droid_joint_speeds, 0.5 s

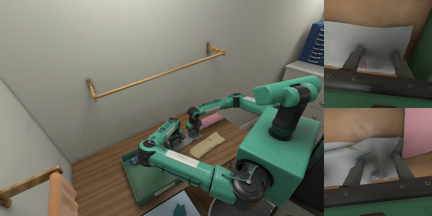R joints 67 32 -76 104 71 -95 86, 553 -112 795, 1 0 -100, -31 -95 0, 60. L joints 95 20 -112 91 94 -69 51, 598 48 795, 1 -1 -100, 32 95 -1, 61. Torso joints 548. Base. Camera 29 605 1730, 61 -52 -60, -71 -69 -13

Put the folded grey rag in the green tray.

[-0.02, 0.00, 0.00, -0.02, 0.00, 0.02, -0.02, 0.51, -0.01, -0.02, -0.01, -0.02, -0.02, 0.00, 0.01, 0.50, -0.001, 0.000, 0.000, 0.000]
